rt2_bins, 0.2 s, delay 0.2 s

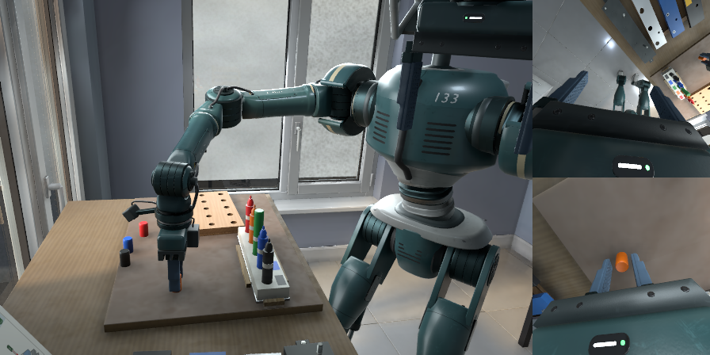R 568 -225 44, 0 -1 -100, -66 -76 0, 35. L 508 226 423, 0 0 -100, 0 -100 0, 110. Base. Camera 950 371 509, -68 -65 -34, -70 71 4

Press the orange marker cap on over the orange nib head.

0 128 128 128 128 128 128 223 128 128 128 128 128 128 0 128 128 128
